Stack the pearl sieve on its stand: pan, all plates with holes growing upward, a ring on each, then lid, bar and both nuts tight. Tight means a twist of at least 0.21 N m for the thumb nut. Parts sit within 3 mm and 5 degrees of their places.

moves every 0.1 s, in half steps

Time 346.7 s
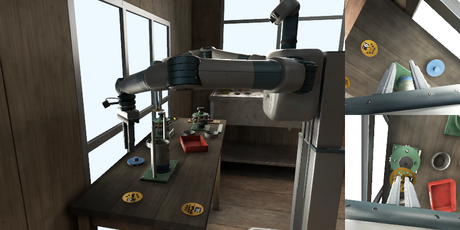C514 R476585642500600501597500476011e557501667 L453600500500600500449500586038e510514438

R494502358 L528544373e540516406
R493502356 L525554379
R493502356 L523564386
R493502356 L522572395
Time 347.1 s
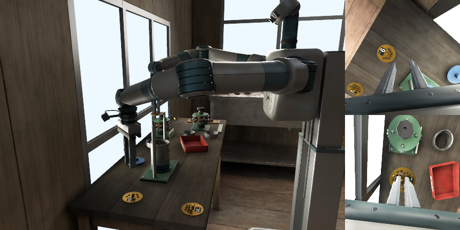C514 R475586622500600500597500476011e549500658 L457607482500600500449500586038e517518423

R494504358e444494417 L520572406
R494504358e445494411 L517558428
R494502358 L513542451
R494502358 L508522474
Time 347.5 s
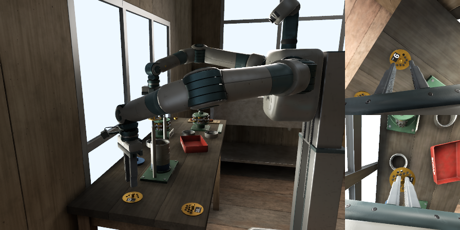C514 R473587595500600501597500476011e540499644 L460619466500600500449500586038e522523415

R493502359
R494504360
R496502359
R497502358
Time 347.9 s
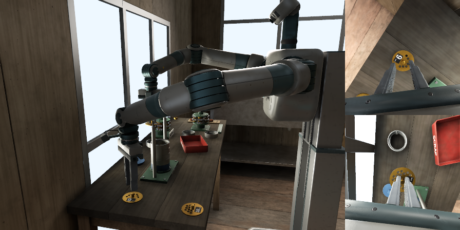C514 R472588571500600500597500476011e532500628 L460621465500600500449500586038e523524414

R500502358
R506504359
R517502361e477510388
R534502364e485502395
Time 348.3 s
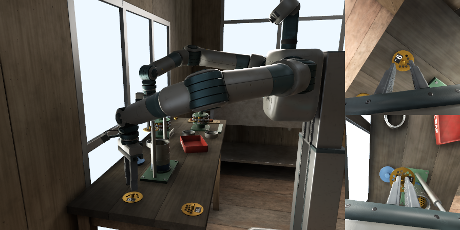C514 R472589547500600500597500476011e527502609 L460621465500600500449500586038e523523414

R548502370
R559506382
R561510398
R550518426
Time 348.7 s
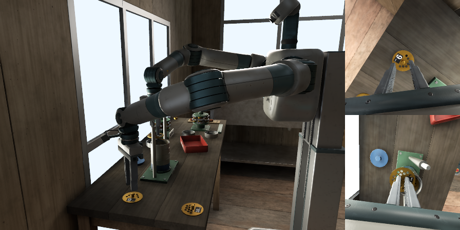C514 R480590526500600501597500476011e526501596 L460621465500600500449500586038e523523414

R534522455
R517518480
R510510493
hold
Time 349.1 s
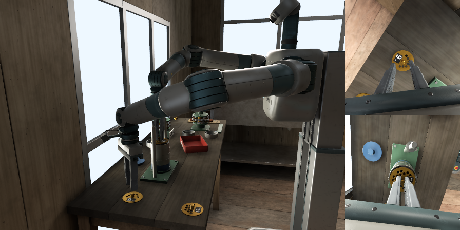C514 R484593520500600500597500476011e526502592 L460621465500600500449500586038e523524414

hold
hold
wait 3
R502498506 L502496503
L504496505
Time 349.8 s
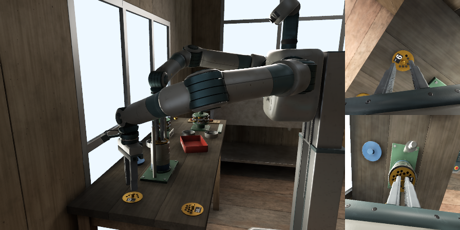C514 R484594521500600500597500476011e526502592 L460621465500600500449500586038e523524414

R502498506
L502496503
hold
hold
R504500502
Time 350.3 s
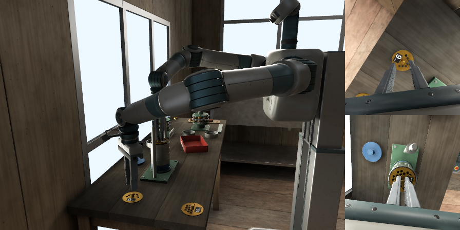C514 R484594521500600500597500476011e526502592 L460620465500600500449500586038e523523414

R503502500
R503508500
R503512500
R504514502
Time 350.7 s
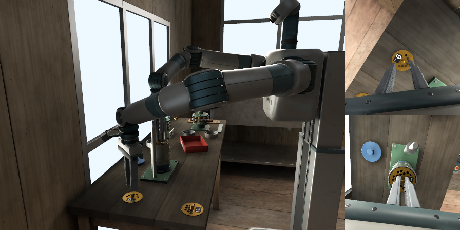C514 R484595521500600500597500476011e526503592 L460620465500600500449500586038e523523414

R502512503
hold
R502502503500500500517
hold
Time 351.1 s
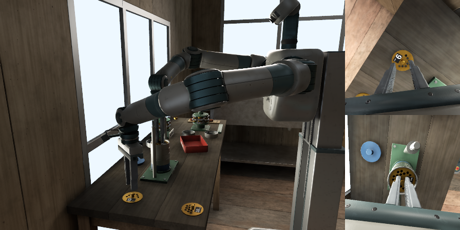C514 R484597521500600500597500476027e525504592 L460620465500600500449500586038e523523414

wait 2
R503496500
R503480500
R501460502
R492444509
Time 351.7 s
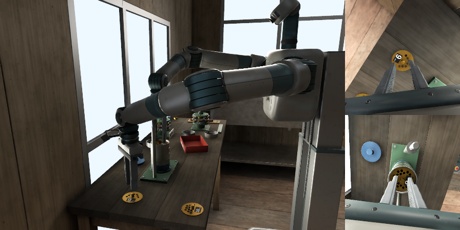C514 R484595521500600500597500476028e526503592 L460620465500600500449500586038e523523414

R478440521
R450454544
R427474566
R418498590
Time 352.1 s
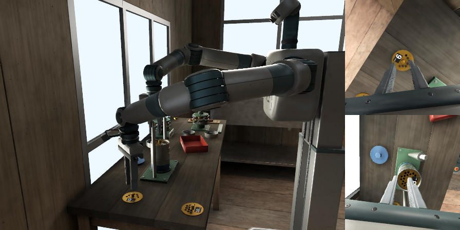C514 R479587525500600500597500476028e526501594 L460620465500600500449500586038e523523414

R422514607500502500540
R443528621501502502540
R468540628501500502540
R488548633500500503540e508524591
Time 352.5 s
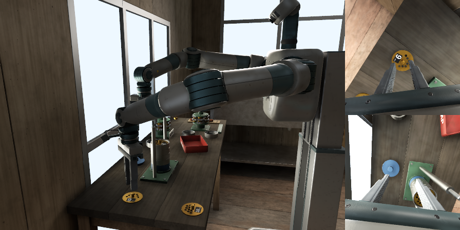C514 R466591545500600500597500475076e526506604 L460621465500600500449500586038e523523414

R502552635e513522599
R510554634e517522597
R512554635500500500500
R514556634
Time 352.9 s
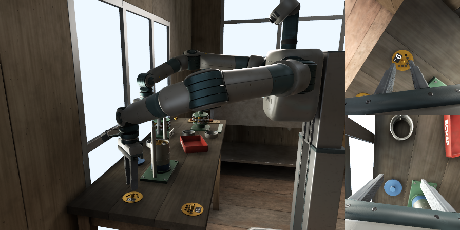C514 R466600567500600500597500475106e529508621 L460620465500600500449500586038e523524414

R514554634
R514554634
R514554631
R515556628
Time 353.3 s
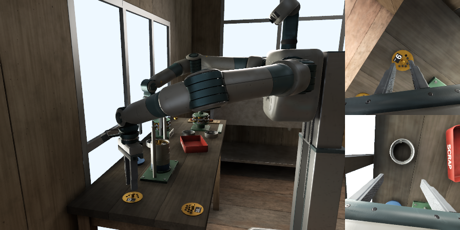C514 R468609589500600500597500476106e534513637 L460620465500600500449500586038e523524414

R514554617
R511550589
R507540557
R506526528
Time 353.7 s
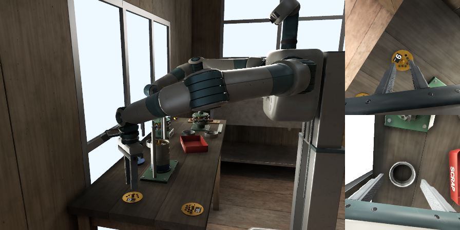C514 R469618605500600500597500475106e538519646 L460620465500600500449500586038e523524414

hold
hold
hold
R503514500
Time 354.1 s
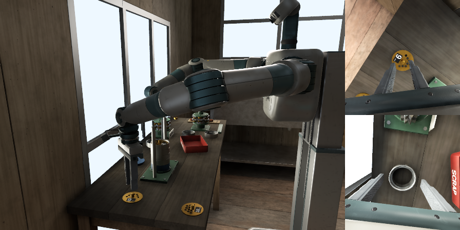C514 R469620606500600500597500475106e538520646 L460620465500600500449500586038e523524414

R502530499e490518483
R502542499e487528479
R502544499
R503536500
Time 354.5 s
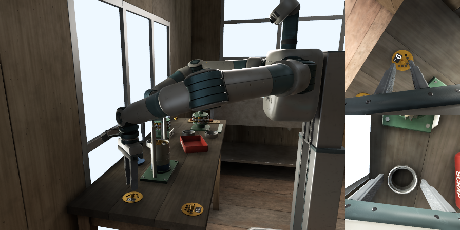C514 R469626606500600500597500475106e538523645 L460620465500600500449500586038e523523414

R503524500
R503512500
hold
hold
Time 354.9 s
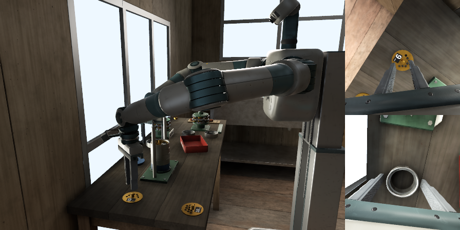C514 R469629606500600500597500475106e537525644 L460620465500600500449500586038e523523414

hold
R501498502500500500460
R501498502500500500460
R503498500500500500460
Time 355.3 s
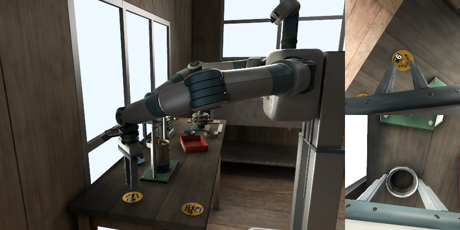C514 R469629606500600500597500475085e537525644 L460620465500600500449500586038e523523414

R503498500500500500490
R503490500500500500490
R503474500500500500490
R501452487
R500436463
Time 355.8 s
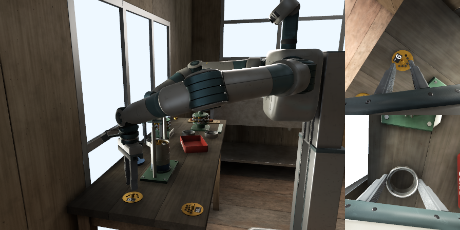C514 R469626606500600500597500475086e537523644 L460620465500600500449500586038e523523414

R499428434
R494426408
R494430390
R492430382
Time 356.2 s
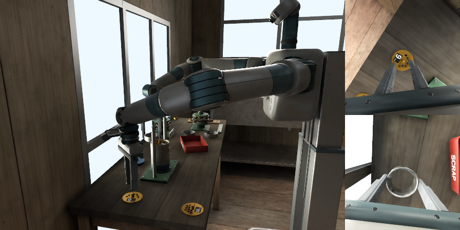C514 R468615592500600500597500475086e534517638 L460620465500600500449500586038e523523414

R494432380
R491432380e470470413
R494432380e471470407
R493434379e476470403
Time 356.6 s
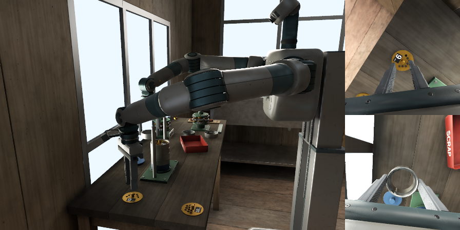C514 R467604572500600500597500475086e529511625 L460620465500600500449500586038e523523414

R494432380
R495434379
R501432380
R509434381
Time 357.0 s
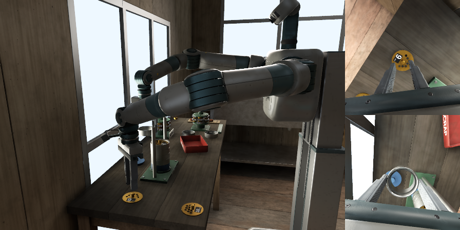C514 R465593552500600500597500475086e526506609 L460620465500600500449500586038e523524414

R526442384
R546452384
R568466393
R584480406
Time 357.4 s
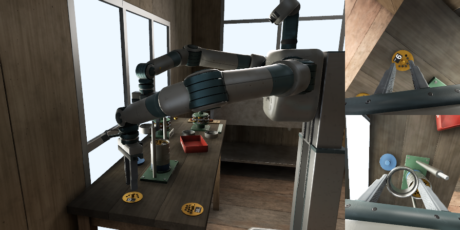C514 R471585533500600500597500475086e526501596 L460620465500600500449500586038e523523414

R584498426
R571522448
R549536469
R528542484
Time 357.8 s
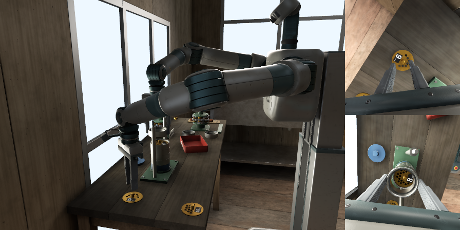C514 R483587522500600500597500475086e526500593 L460620465500600500449500586038e523524414

R512534493
R506520498
hold
hold
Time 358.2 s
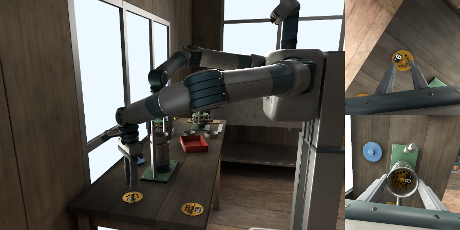C514 R484592521500600500597500475086e526502592 L460620465500600500449500586038e523524414

hold
hold
R502500503 L502514503
R502502503 L502530503
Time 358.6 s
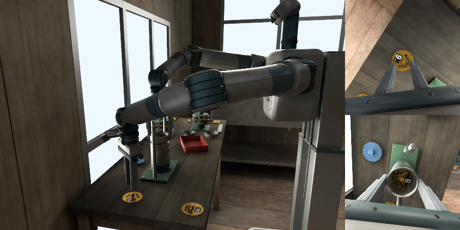C514 R484592521500600500597500476086e526502592 L460621465500600500449500586038e523524414

R504508502 L504544502
R503510500e498508491 L503546500
R503512500e500506493 L503538500
R503508500 L503526500
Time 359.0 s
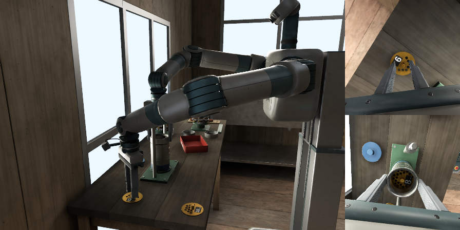C514 R484594521500600500597500476086e526503592 L460629465500600500449500586038e522528416

L502514503
R504500502
hold
hold
R502498503500500500514 L503496500500500500462
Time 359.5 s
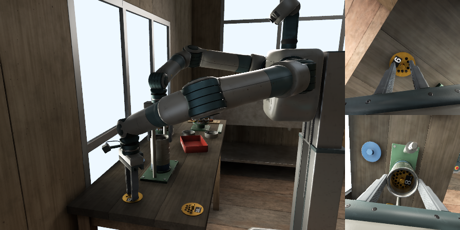C514 R484595521500600500597500476086e526503592 L460631466500600500449500586038e522529416

hold
hold
L501496502
R503488500 L502486503
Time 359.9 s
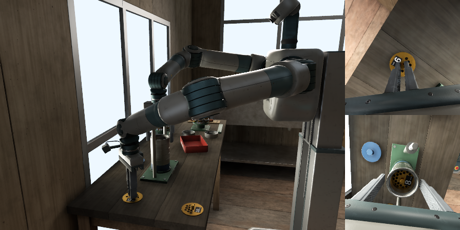C514 R484595521500600500597500476100e526503592 L460631465500600500449500586011e522529416

R503470500 L503470508
R505438506 L503444525
R508402514 L504420549
R511376529 L506402575e478452531
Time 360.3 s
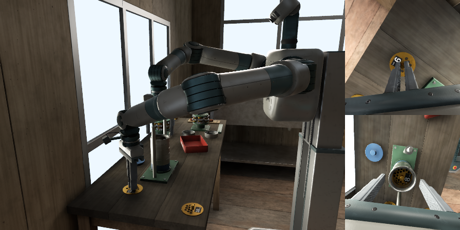C514 R485584522500600500597500475100e527498593 L460622470500600500449500586011e521525416

R516366545 L506394592e473448545
R521372559 L506392600e471450551
R524384567 L507396604e471452556
R529410580500500500506 L508398606e472452560
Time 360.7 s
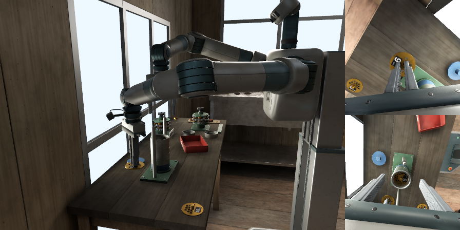C514 R487564531500600500597500476100e531485603 L461605486500600500449500586011e517516424

R535444601 L511400606e473450565
R539480620 L520400605
R543514632 L530402605
R544540634 L549420600
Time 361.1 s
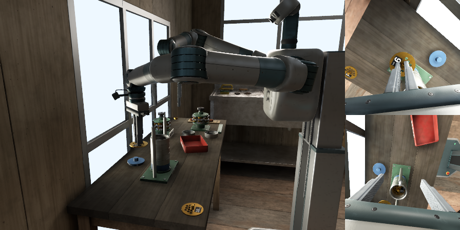C514 R493561551499600500597501476106e536480621 L464589504500600500449500586011e513508434

R543556630e533526615 L571446597
R542564625e536530610 L590472585
R541568624e540534605 L599492574
R544570624 L589506554
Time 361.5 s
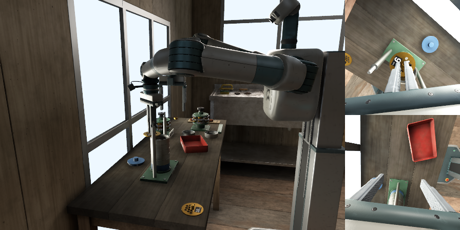C514 R500572572499600500597501476106e543484640 L478584517499600500449500586011e511503440

R542570625 L563518535
R541570624 L537520520
R541570624 L519516509
R541570624e561542589
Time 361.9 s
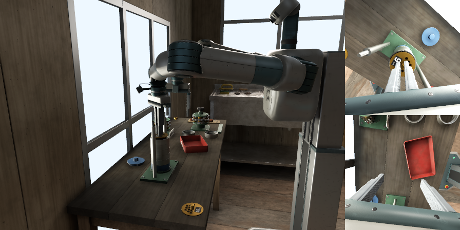C514 R506584593499600500597500476106e552491658 L484587521500600500449500586011e511504442

R541570624
R541568624
R541568624
R541570624
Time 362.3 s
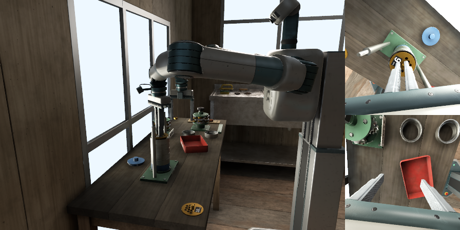C514 R512596613500600500597500475106e564499673 L484588521500600500449500586011e511504441

R541570624e573548565
R541570624e578542562
R540570622e574540553
R541570619
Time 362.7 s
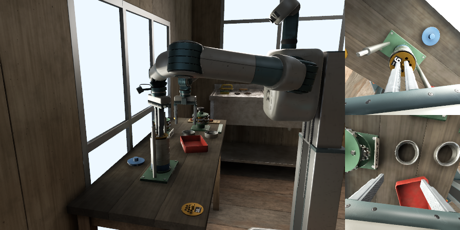C514 R519608634500600499597500476106e577506684 L484588521500600500449500586011e511504441

R538568616
R533562595e560554535
R524554567e538550522
R514538537e517536510
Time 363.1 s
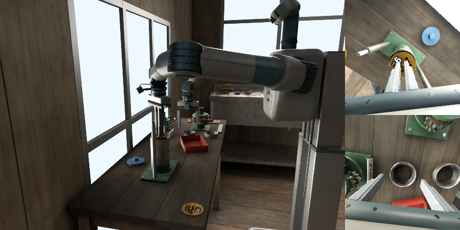C514 R523618649500600499597500476106e588514691 L484587521500600500449500586011e511504441

R506520515e505518504
hold
hold
hold
hold
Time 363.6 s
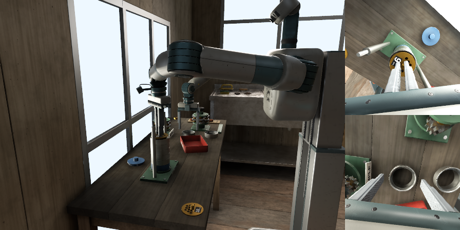C514 R524620650500600500597500475106e590517692 L484588521500600500449500586011e510504442

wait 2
R501496494 L501498494
hold
R501496494
hold
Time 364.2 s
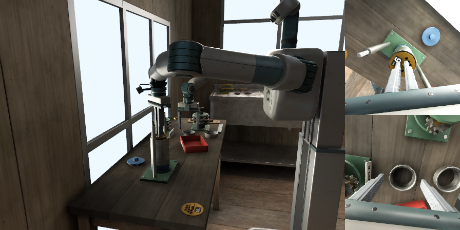C514 R524620650500600500597500475106e589516692 L484588521500600500449500586011e511504441

hold
hold
R503514498 L502500499
R503528498 L503504500
R503540498 L503510500
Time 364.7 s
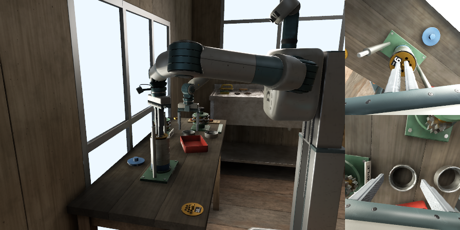C514 R524622650500600500597500475106e589517691 L484588521500600500449500586011e510504441

R503542498 L503514500
R502534499 L502514499
R503524498 L502512499
R500512497
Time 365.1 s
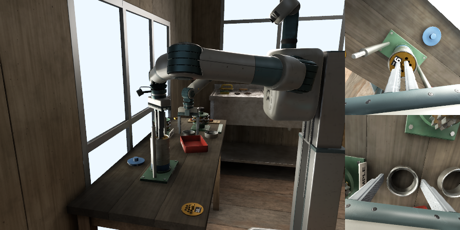C514 R524628650500600500597500475106e587520691 L484590521500600500449500586011e510506442

hold
hold
hold
R502498499500500500460 L502498496500500500517
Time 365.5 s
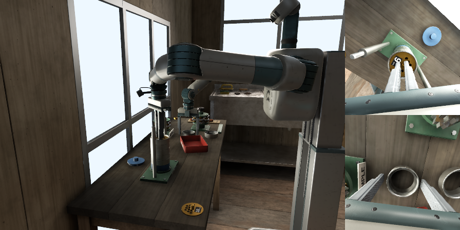C514 R524629650500600500597500475106e587521691 L484591521500600500449500586011e510506442

R503498498500500500460
R503498498500500500460
R503498498500500500490
R502494499500500500490 L502496499
R500478497500500500490 L502482499
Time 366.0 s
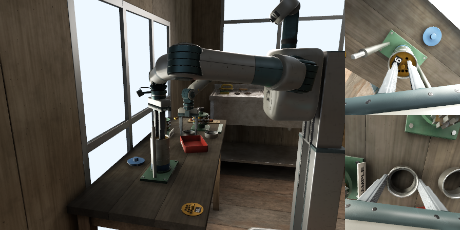C514 R524629650500600500597500475084e587521691 L484591521500600500449500586028e510506442

R500456490 L503466498
R497430470 L506448488e508470491
R496410441e480458490 L513442473
R492404412e459454478 L524454445
